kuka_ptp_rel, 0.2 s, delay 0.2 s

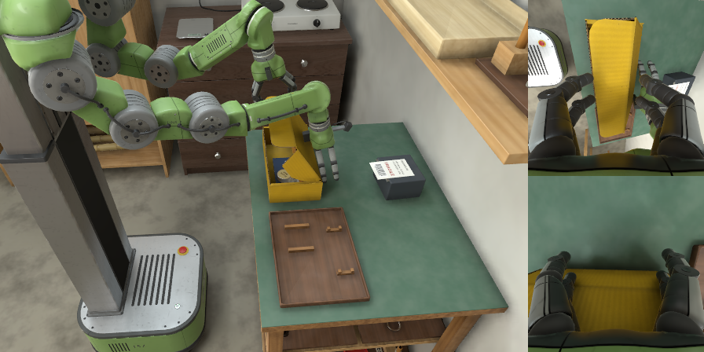R joints -21 36 27 29 151 94 -99, 672 26 69, 22 8 -97, 3 -100 -7, 126, tips 18 -73 147, 18 73 147, -18 73 147, -18 -73 147. L joints -14 -15 86 56 115 149 -48, 524 102 243, 24 0 -97, 97 0 24, 64, tips 19 40 147, 18 -40 147, -18 -40 146, -18 40 146. Torso joints 672. Base. Camera 422 -909 894, 4 73 -68, 100 -6 0

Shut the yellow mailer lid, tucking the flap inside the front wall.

L: PTP_REL {A1 -0.07, A2 0.67, A3 -0.39, A4 -0.35, A5 0.10, A6 -0.14, A7 0.18}
